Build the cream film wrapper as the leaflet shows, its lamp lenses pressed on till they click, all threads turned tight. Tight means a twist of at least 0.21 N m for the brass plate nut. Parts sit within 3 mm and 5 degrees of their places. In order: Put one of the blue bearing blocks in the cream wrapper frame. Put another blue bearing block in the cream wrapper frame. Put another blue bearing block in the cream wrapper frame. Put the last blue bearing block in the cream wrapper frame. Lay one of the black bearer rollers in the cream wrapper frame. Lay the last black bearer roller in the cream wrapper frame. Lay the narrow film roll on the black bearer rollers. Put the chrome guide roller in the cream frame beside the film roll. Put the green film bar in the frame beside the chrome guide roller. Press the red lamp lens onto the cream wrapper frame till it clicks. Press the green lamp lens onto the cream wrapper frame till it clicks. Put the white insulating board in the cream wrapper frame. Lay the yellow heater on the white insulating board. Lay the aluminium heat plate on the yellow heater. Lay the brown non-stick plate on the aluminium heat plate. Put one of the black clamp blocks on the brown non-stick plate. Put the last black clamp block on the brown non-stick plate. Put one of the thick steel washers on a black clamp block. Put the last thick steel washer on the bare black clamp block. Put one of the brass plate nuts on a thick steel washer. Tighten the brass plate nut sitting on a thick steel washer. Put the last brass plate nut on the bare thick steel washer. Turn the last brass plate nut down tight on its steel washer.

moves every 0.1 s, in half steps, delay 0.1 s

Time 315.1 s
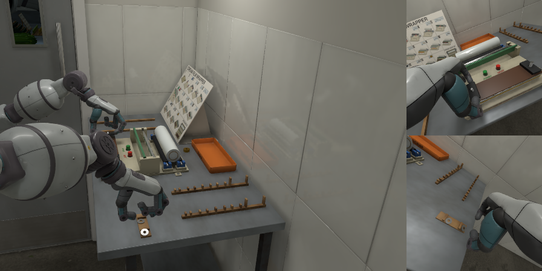C523 R466651456499600499595501530019t524531633i525586635m509554593e397557349 L410650594507596474403500475028t525475634i525410635m509445579e278644589

L502510501
L502508501
hold
L502500501
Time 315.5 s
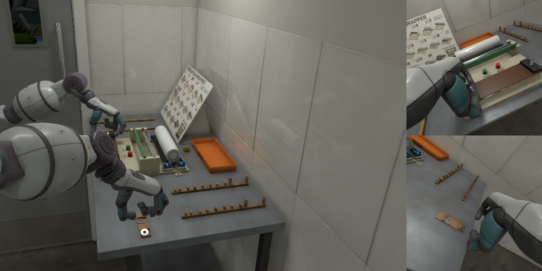C523 R466651456499600499595501530019t524531633i525586635m509554593e397557349 L410652594507596474403500474028t524475634i525409635m509444578e277644589

hold
hold
hold
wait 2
R498526511 L502498501500500500500t500492498i501508498
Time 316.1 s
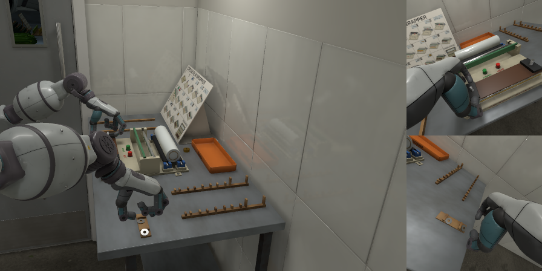C523 R466651456499600499595501530019t524531633i525586635m509554593e397557349 L410652594506596474403500474028t524475634i525409635m509444578e277644589

R498552520 Lt500499500i500501500
R496556519 Lt500501500i500499500
R498544511500502500500 L502496501
R498538503 L500494500t500501500i500499500
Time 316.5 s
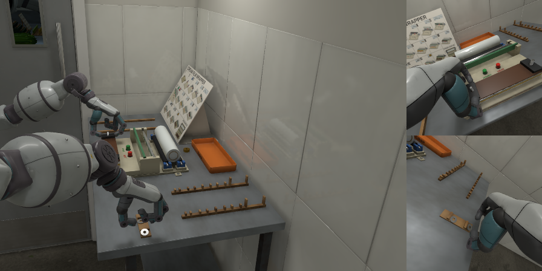C523 R466659459499600499595501530019t524531633i525586635m509554593e399562352 L410652594506596474403499474029t524476634i525409636m509444578e278644589

R499532502t500502500i500499500 L499490502t500502500i500498500
R500518500t500505500i501496500 L499468506t498504505i498495505m500501503
R500506500 L499448518t499499500i499501499m500502515
Ri500496501 L503448550503500502500t500496499i499501500m500501514
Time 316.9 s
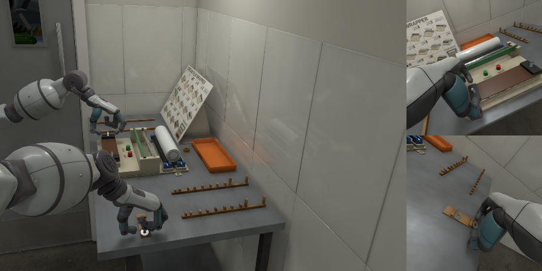C523 R466666460499600499596501529016t524532633i526584635m509554593e400565354 L410648595507596474403500474033t524478635i524406637m509444579e279643591

Ri500496501 L510458582508498502500i501504498m500500508
Ri500495500 L514466599510498503500t501500498i500501499m500499503
Rt500502500i501495500 L516470600511498504500t501497499i501504499m500500501e531468555
Rt500503500i501495500 L515472601511498504500t500500501i500501500m500500501e528468551
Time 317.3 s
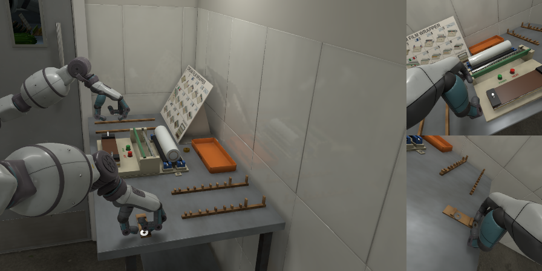C523 R466666460499600499596501529010t524536633i526579636m509554593e400565354 L412639611505598479404500474027t524475634i524409636m509446592e284638602

Rt500503500i501495500 L515474601512498503500t500501500i500502500e525466549
Rt499503500i500495500 L515474601512498503500t500498499i500501499
Rt499503500i500495500 L515474601512498503500t500498499
Rt500504500i501495500 L515474601512498503500
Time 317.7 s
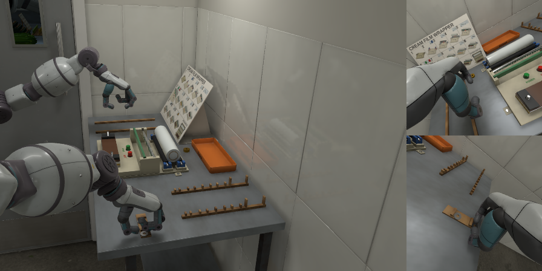C523 R466666460499600499596501529004t524539633i527573636m509554593e400565354 L415633633503599487404499472026t524474634i525411636m509446593e290630613

Rt501504500i501495500 L514474599512498503500
Rt500505500i500495500 L513476589511498502500
Rt500505500i500497500 L510480578510498503500
Rt500505500 L507486555508498502500
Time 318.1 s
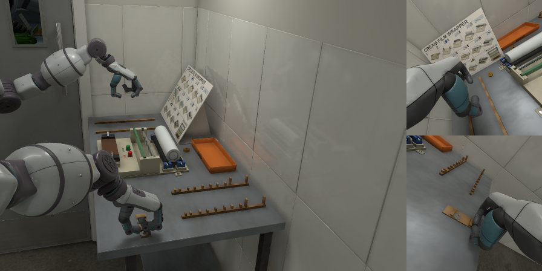C523 R466666460499600499596501529000t524544634i528566636m509554593e400565354 L418628655501600495404499471024t524473633i525411635m509446593e295621623

Rt500505500 L505490535
Rt500505500 L503496515503500499500
Rt500501499i500498499m500500499
Rt500501498m500500497
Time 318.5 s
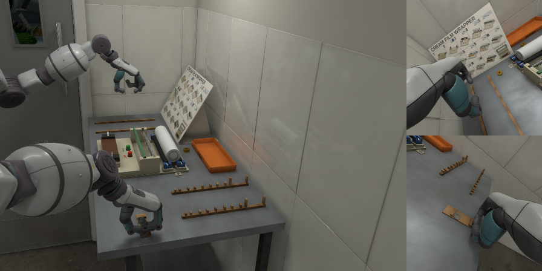C523 R466666460499600499596501529000t524549634i528566636m509554593e400565354 L419626664499600498404499471024t524473633i525411635m509446593e297617626

Rm500499496
Rm500500497
Rt501497500i500504500m500500499
Rt500489501i498513500m500500502
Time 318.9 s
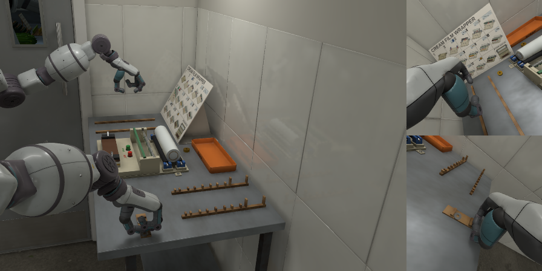C523 R466666460499600499596501529000t524548633i528565635m509554590e400565354 L419625664499600499404499471024t524473633i525411635m509446593e297617626

Rt500485501i497519500m500500503
Rt500486502i498516500
Rm500501502
Rt500497499
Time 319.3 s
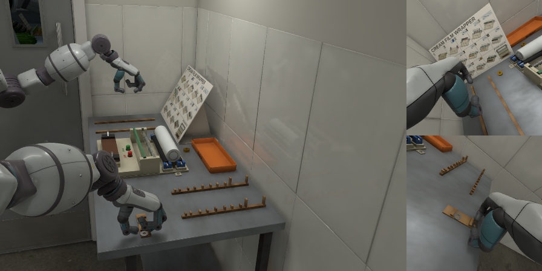C523 R466666460499600499596501529014t524534634i526583635m509554592e400565354 L419625664499600499404499471024t524473633i525411635m509446593e297617626

hold
hold
hold
R501478498t500499500e500484496
R501456498e499474490
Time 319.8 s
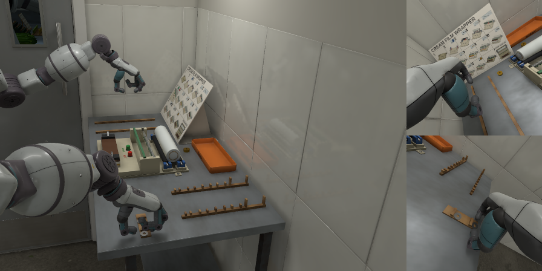C523 R465665460499600499596501529018t524531633i525586635m509555593e400565354 L419625664499600499404499471024t524473633i525411635m509446593e297617626

R501444494e493472484
R502448489e491474483
R504454489
R504464489
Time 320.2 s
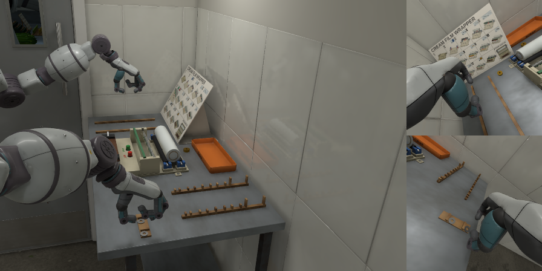C523 R466654458500600499596501529019t524531633i525586635m509555593e399560351 L419625664500600499404499471024t524473633i525411635m509446593e297617626

R501482494
R501494498
hold
hold
R497520505
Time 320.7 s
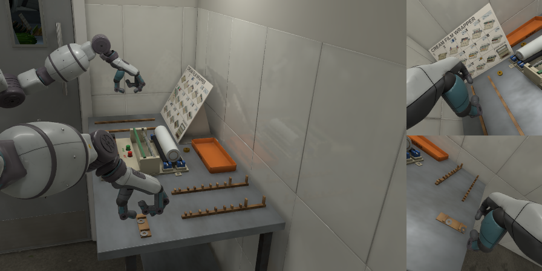C523 R466650457499600499596501529019t524531633i525586635m509555593e398557349 L419625664499600499404499471024t524473633i525411635m509446593e297617626

R494540510
R493548512
R497542510499500497500
R497536505
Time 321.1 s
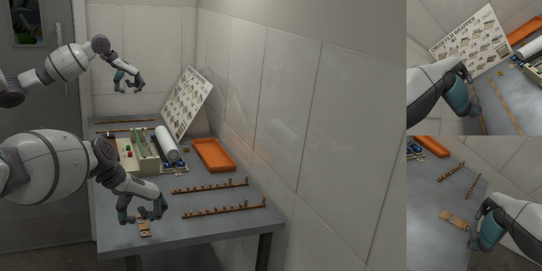C523 R465657459499600499596501529019t524531633i525586635m509555593e399561351 L419625664499600499404499471024t524473633i525411635m509446593e297617626

R496532502
R499528502e505506507
R500524500
R502512501
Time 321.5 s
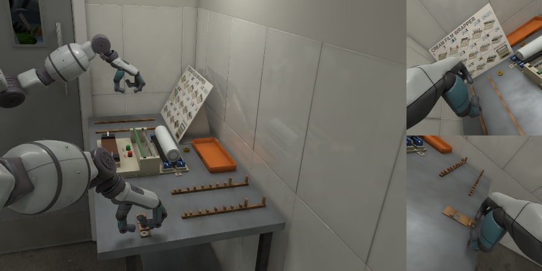C523 R465664459500600499596500529019t524531633i525586635m509555593e400564353 L419625664499600499404499471024t524473633i525411635m509446593e297617626

R498506499
hold
Rt500502500i500498500
R500500500t500505500i500495500
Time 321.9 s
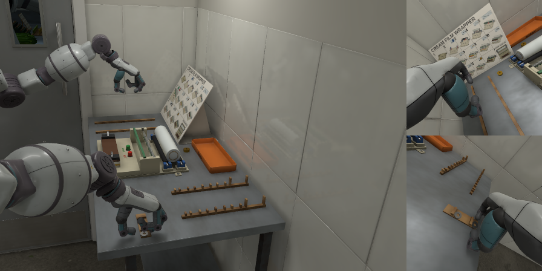C523 R465666459500600499596500529019t524531633i525586635m509555593e400565354 L419625664499600499404499471024t524473633i525411635m509446593e297617626

hold
Ri501495500
Ri501495500
Rt500501500i501495500
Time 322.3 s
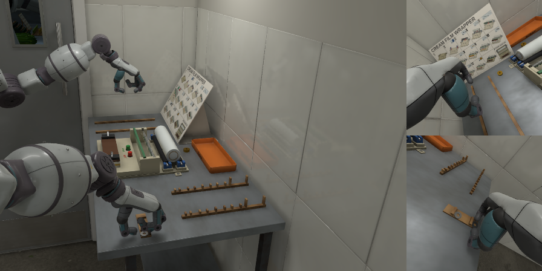C523 R465666459500600499596500529012t524535633i526581635m509555593e400565354 L419625664499600499404499471024t524473633i525411635m509446593e297617626

Rt500502500i500495500
Rt500503500i500495500
Rt500503500i500495500
Rt500504500i501495500
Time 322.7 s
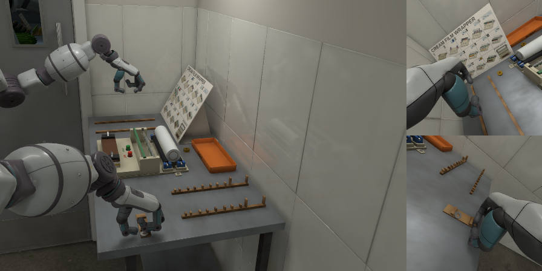C523 R465666459500600499596500529007t524537633i527574636m509555593e400565354 L419625664499600499404499471024t524473633i525411635m509446593e297617626

Rt500504500i501495500
Rt500504500i501495500
Rt500504500i500495500
Rt500505500
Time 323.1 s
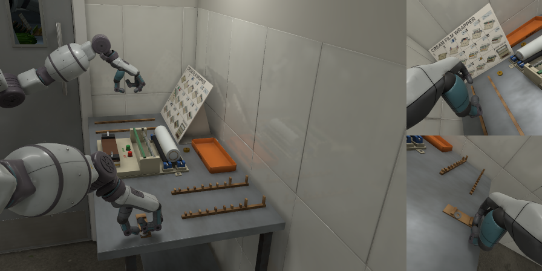C523 R465666459500600499596500529000t524542633i528568636m509555593e400565354 L419625664499600499404499471024t524473633i525411635m509446593e297617626

Rt500505500
Rt500505500
Rt500505500
Rt500501499i500499499
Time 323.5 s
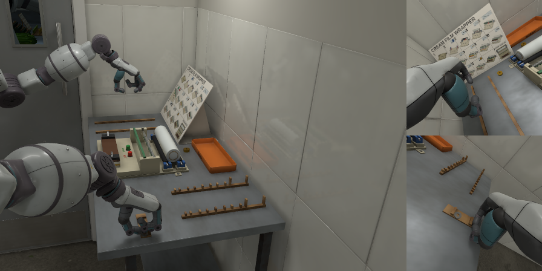C523 R465666459500600499596500529000t524547634i528565636m509555593e400565354 L419625664499600499404499471024t524473633i525411635m509446593e297617626

Rt501502498i501497498m500500498
Rm500500497
R500496500t500497500i499503500
R500488500t500489501i498513500m500500501
R501468498t500485501i497519500
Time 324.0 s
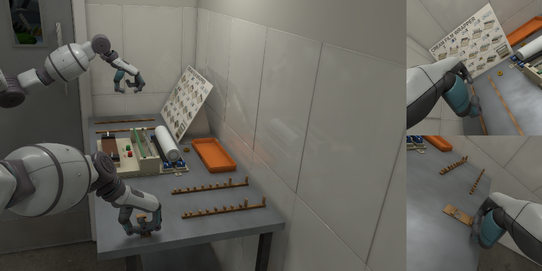C523 R465666459500600499596500529000t524548633i528565635m509555591e400565353 L419625664499600499404499471024t524473633i525411635m509446593e297617626

R503450495t500485502i498516500
R504446489t500491501m500500501
R505456484t500496499
R503476488
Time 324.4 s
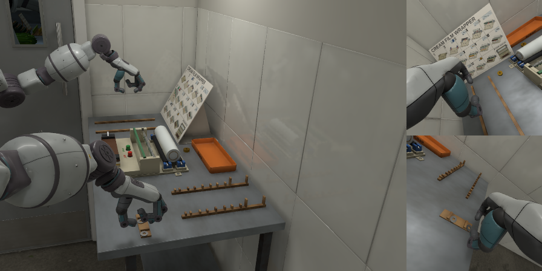C523 R466657458501600499596500529018t524531635i525585635m509555592e398561351 L419625664500600499404499471024t524473633i525411635m509446593e297617626

Rt500500499
hold
hold
R502524508502500501500
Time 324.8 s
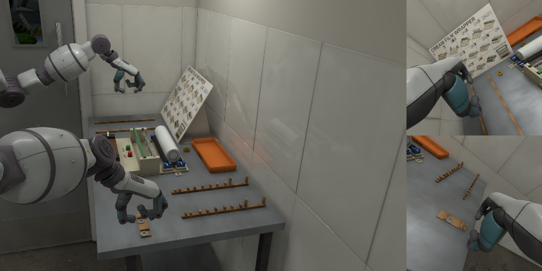C523 R466654457500600499596500529019t524531633i525585635m509555593e397559349 L419625664499600499404499471024t524473633i525411635m509446593e297617626

R504546514e515518518
R502552513502498501500e515520518
R502542508e508520514
R499536502500500500500e504516509
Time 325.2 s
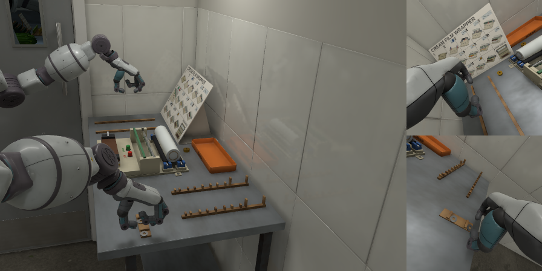C523 R466661459499600500595501530019t524531633i525585635m509555593e400562352 L419626664499600499404499471024t524473633i525411635m509446593e297617626

R499528502
R498518499
hold
hold
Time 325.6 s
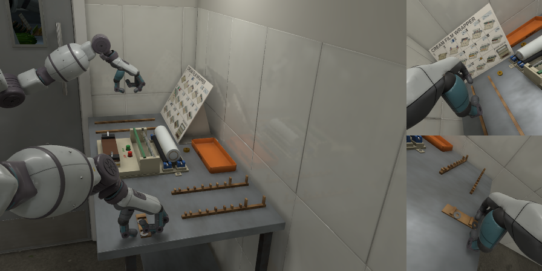C523 R466667459499600500595501530019t524531633i525586635m509555593e400565354 L419625664499600499404499471024t524473633i525411635m509446593e297617626

Rt500502500
Rt500505500
hold
hold
hold
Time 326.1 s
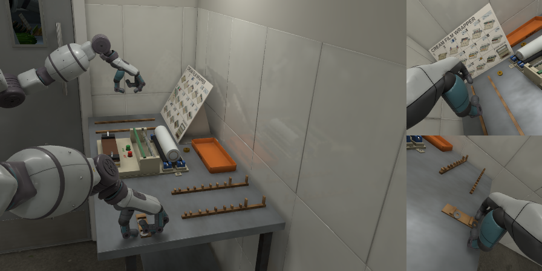C523 R466667459500600500595500530015t524534633i525586635m509555593e400565354 L419625664499600499404499471024t524473633i525411635m509446593e297617626

Rt500501500
Rt500496500i500499500
Rt500498499i500497499m500500498
Rt500500499m500499496
Rt500502499i500496499
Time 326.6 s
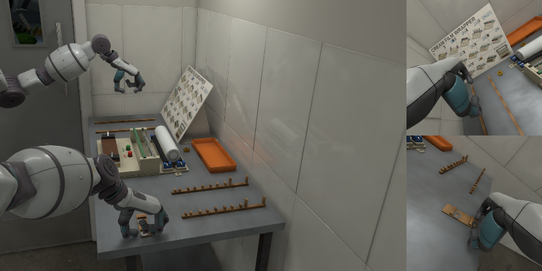C523 R466667459500600500595500530016t524534633i525585635m509555592e400565354 L419625664499600499404499471024t524473633i525411635m509446593e297617626

Rm500500496
Rt500501500i500496499m500500496
Rt500501500m500500496
Rm500500496
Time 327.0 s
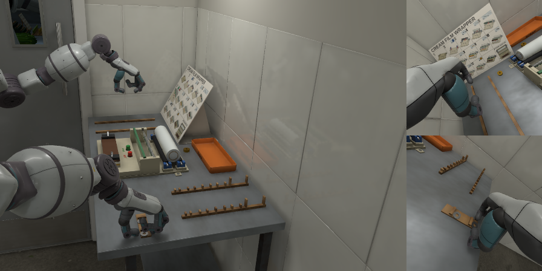C523 R467667459500600500595500530013t524535632i525584635m509554586e400565354 L419625664499600499404499471024t524473633i525411635m509446593e297617626

Rt500501500m500500496
Rm500501497
Rm500501498
hold
hold
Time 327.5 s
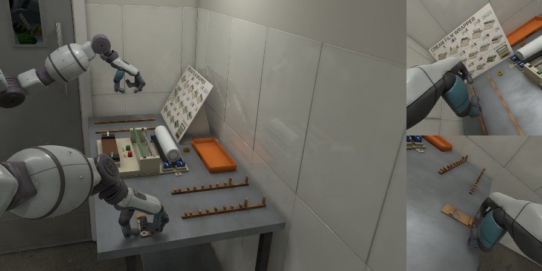C523 R467667459500600500596500530013t524536632i526584635m509555581e400565354 L419625664499600499404499471024t524473633i525411635m509446593e297617626

hold
Rt500501500i501496499
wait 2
Rt500501500i500498500
Rt500501500
Rt500500501i500499502m500499512
